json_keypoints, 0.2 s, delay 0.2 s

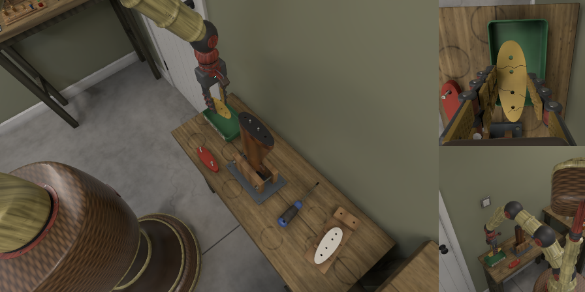R 668 -78 129, 0 -1 -100, 97 -26 0, 41. Base. Camera 267 -522 813, 32 40 -86, 62 -78 -13
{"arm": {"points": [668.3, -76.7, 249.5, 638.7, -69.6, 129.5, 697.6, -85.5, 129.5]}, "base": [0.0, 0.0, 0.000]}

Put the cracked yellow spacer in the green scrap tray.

{"arm": {"points": [682.7, -74.1, 206.6, 658.4, -68.0, 86.3, 709.3, -81.7, 86.9]}, "base": [0.0, -0.1, 0.000]}
